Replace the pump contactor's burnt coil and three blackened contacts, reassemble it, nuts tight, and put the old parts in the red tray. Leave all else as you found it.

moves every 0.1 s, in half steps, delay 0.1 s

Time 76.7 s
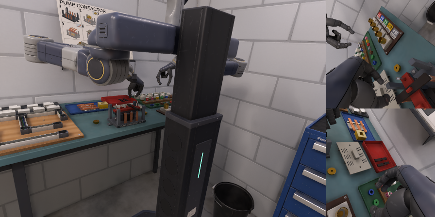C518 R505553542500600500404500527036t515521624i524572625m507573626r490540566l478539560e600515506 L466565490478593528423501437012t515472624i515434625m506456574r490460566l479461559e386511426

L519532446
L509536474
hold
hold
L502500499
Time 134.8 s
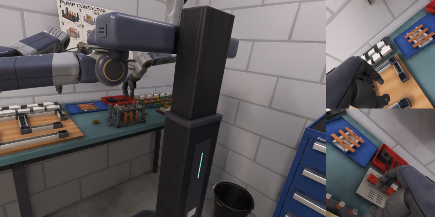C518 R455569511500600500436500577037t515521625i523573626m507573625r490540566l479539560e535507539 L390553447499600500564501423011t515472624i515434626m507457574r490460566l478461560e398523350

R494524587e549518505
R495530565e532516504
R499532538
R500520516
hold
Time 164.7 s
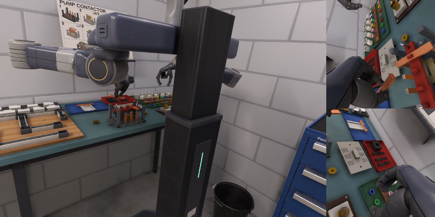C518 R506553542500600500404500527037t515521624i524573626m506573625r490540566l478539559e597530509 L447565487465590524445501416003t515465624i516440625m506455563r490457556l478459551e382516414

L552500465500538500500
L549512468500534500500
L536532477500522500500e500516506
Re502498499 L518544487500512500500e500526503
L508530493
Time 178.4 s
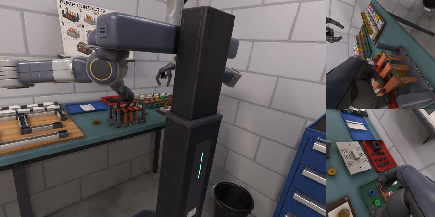C518 R503554541500600500404500530036t515521624i524573626m506573625r490540566l478539559e596530510 L453575475468587536426500433011t515472624i515435625m507456565r490459558l478460552e381531402

R406534471500530500500 L467442481492500494500r500499504
R400536467500534500500 L443460468487498488500r500500504
R400536467503534500500e397476576 L424488458483498483500m500500502r500500503l500500502
R399536469503534500500e383486572 L413504454481498482500m500500502r500500502l500500502
R400536470501534502500e365498561 L413508454480498480500m500500502r500500502
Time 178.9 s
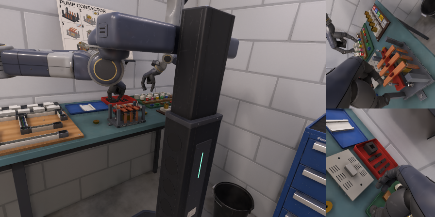C518 R475565534501600500418501558036t515522624i524572626m506573625r490540566l478539559e571524532 L439566467476594525426499432011t516472624i515434625m506457569r490459563l478461557e385520374

R404544472498532501500e362510545 L415512454480500480500m500500502r500500502l501500502
R415552476498530501500e370520528 L418512454481500482500m500500502
R443554483501522502500e413528512 L419510456481500482500m500500502r500501501
R472552490501510502500e460526503 L422510456480500483500m500500502r500501501
R493532495e486516499 L437508464483500486500m500500502
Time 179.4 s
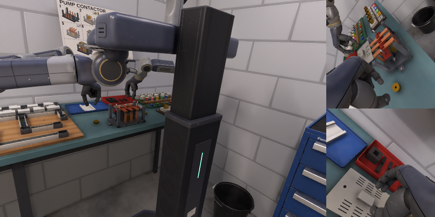C518 R453578528500600500435500576036t515522624i524572626m506573625r490540566l478539559e544529539 L416569455494599508427501431011t516472624i515434625m506457572r490460565l479461560e392526359

L456506474488498489500m500499502
L478502487493498495500
L493500495497500500500
hold
hold
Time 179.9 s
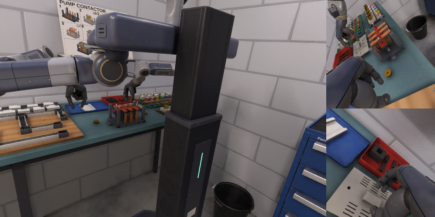C518 R453581528500600500435500576036t515522624i524572626m506573625r490540566l478539559e543529539 L407570450500600500428501431012t516472624i515434625m506456574r490460566l479461560e393527358

hold
hold
R503500500 L504498502
R504500502
hold
L503500500
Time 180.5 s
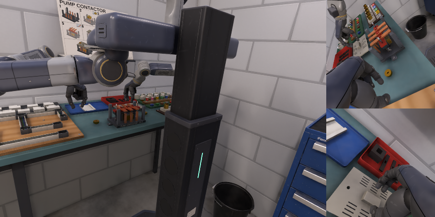C518 R453581528500600500435500576036t515522624i524572626m506573625r490540566l478539559e544529539 L408570450500600500428500431012t516472624i515434625m506456574r490460566l479461560e393527359

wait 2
Lt499501501i500498501m500500501
Lt499510502i500488502m499499512
Lt499523502i504475502m498490532
Lt500533499i507467499m498461546
Lt501530497i507473497m498441537
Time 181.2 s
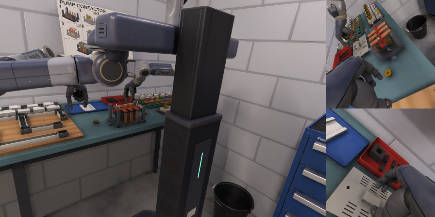C518 R453581528500600500435500576036t515522624i524572626m506573625r490540566l478539559e544529539 L408570450500600500428500431051t514493627i518409628m504446608r490460566l479461560e393527359

Lt501519496i506485496m502454517
Li503494498m502473502
Lm502489499
hold
hold
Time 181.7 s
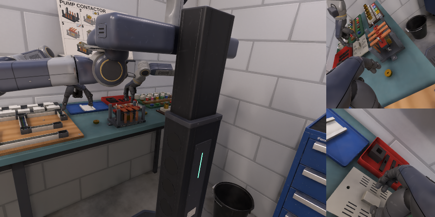C518 R453581528500600500435500576036t515522624i524572626m506573625r490540566l478539559e544529539 L408570450500600500428500431096t515512623i524394624m506394625r490460566l479461560e393527359

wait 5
R502500499
R502512499500502500500
R502526499
R502532499
R502530499
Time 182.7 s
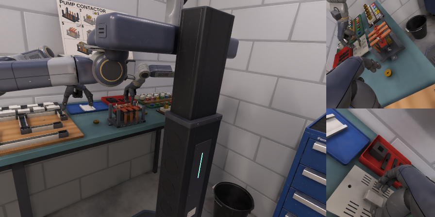C518 R453586528500600500436500577036t515522624i524572626m506573625r490540566l478539559e544532539 L408570450500600500428500431096t515512623i524394624m506393625r490460566l479461560e393527359

R504518499
hold
hold
R502498499t500504500i500494500m500496500
Rt500505500m500495500
Rt500505500i500493500m500495500
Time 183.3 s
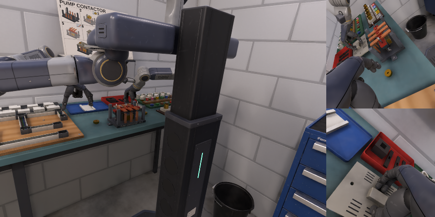C518 R453588528500600500436500577031t515523624i524569626m506571625r490540566l478539559e544534538 L408570450500600500428500431096t515512623i524394624m506393625r490460566l479461560e393527359

Rt500505500i500493500m500495500
Rt500504500i500493500m500495500
Rt500504500i500498499m500495500
R502500499t500499500m500495500
Rm500495500
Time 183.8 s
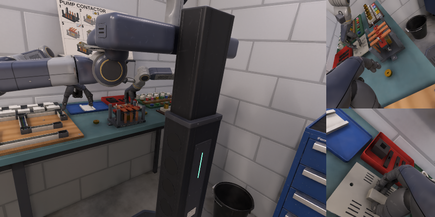C518 R453588528500600500436500577020t515528625i524563626m506564625r490540566l478539559e544534538 L408570450500600500428500431096t515512623i524394624m506393625r490460566l479461560e393527359

Rt500508498i499493499m500497499r500500499
Rt501518495i499490498m500495497r500500497l501500498
Rt502525492i498488497m499493496
Rt502523492m499492496r500500497l501501497
Ri498488496r500500497
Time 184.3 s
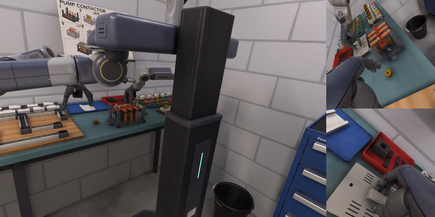C518 R453588528500600500436500577017t515529624i524561626m506562625r490540564l479539558e544534538 L408570450500600500428500431096t515512623i524394624m506393625r490460566l479461560e393527359

Rm500491496l500500498
Rt503522493r500500497l500500498
hold
Rr500500497l500501498
hold
Rr499501498l500501498
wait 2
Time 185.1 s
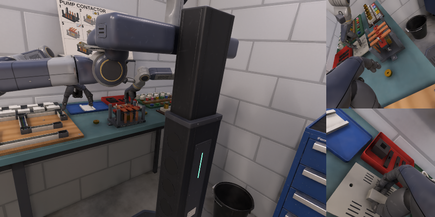C518 R453588528500600500436500577016t515530624i524561626m507562625r490541557l478541552e544534538 L408570450500600500428500431096t515512623i524394624m506393625r490460566l479461560e393527359

Rr500501499l500501499
R502496499 Lt500490501i500509501m500506500
R502488499 Lt500483501i500516501m500513500
R502472499i498487496r500502499 Lt500484501i500515501m500513500
R502442499e494462505 Lt500486500i500512500m500513500
R502412499 Lt500486500i500512500m500513500
R503396497 Lt500487500i500512500m500512500
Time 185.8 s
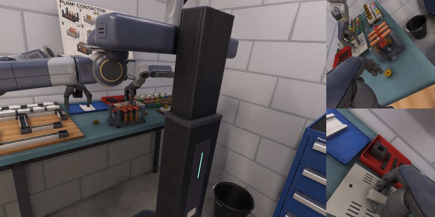C518 R453580528500600500436500577016t515530624i524561626m507562625r490543556l478542551e543527539 L408570450500600500428500431066t515492624i524413625m506410625r490460566l479461560e393527359

R502396487e488448505 Lt500490500i500511500m500512500
R506414458502500499500e473450502 Lt500497500i500505500m500510500
R508438427e459458501 Lt500498500i500504500m500505500
R511466406e443474499 Lt500502500i500501500m500499500
R512486395500502500500e427482495 Lt500496500i500504500m500501500r500500499l500500499
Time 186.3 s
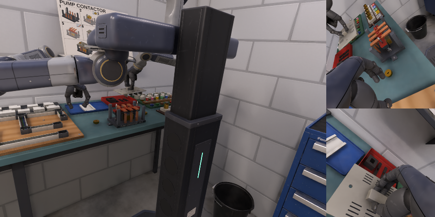C518 R454558517500600500436500577016t515530624i524561626m507562625r490543556l478542551e535516540 L408570450500600500428500431041t515481624i524426625m506425625r490460566l479461560e393527359

R512492392e417476490 Lt500498500i500501500m500502500r500499500l500501500
R512494392e416440480 Lt500495500i500503500l500500499
R512502395t504522493i497487495m499492497e413424467 Lt500501500i500499500m500499500r500500501l500500501
R512512404e413452464 Lt499501500m500501500
R510530436e437478470
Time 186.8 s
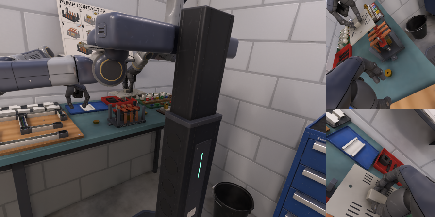C518 R457557488500600501437499577016t515529624i524561626m506562625r490543556l478542551e511503533 L408570450500600500428500431037t516479624i524428625m506425625r490460566l479461560e393527359

R505542469e467480481 Lm500501500
R503528492e489484491
Ll500500499
hold
hold
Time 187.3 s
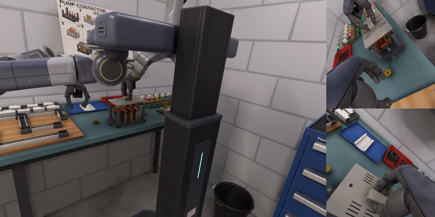C518 R457564482500600500437500577016t515529624i524561626m506562625r490543556l478542551e506500530 L408570450500600500428500431038t515480624i524427625m506427625r490460566l478461560e393526359

hold
R503498500
R504504502500502503500
R504510502500504506500
R504514502498504504500
R503516500
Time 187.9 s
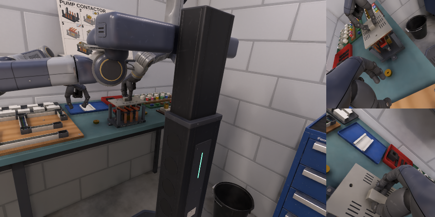C518 R458565482498600500438499578016t515529624i524561626m506562625r490543556l478542551e506501531 L408570450500600500428500431038t515480624i524427625m506427625r490460566l478461559e393527359

R503512503
R504506505
R502502499
R501502492
R502504496
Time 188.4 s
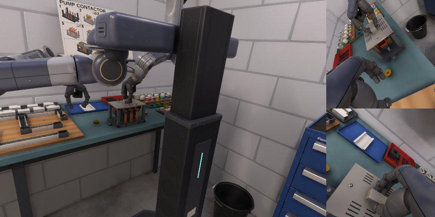C518 R457568482498600500438499579016t515529624i524561626m506562625r490543556l478542551e506503531 L408570450500600500428500431038t515480624i524427625m506427625r490460566l478461559e393526359

R503502500
R504500502
R503498500
R503498500
hold
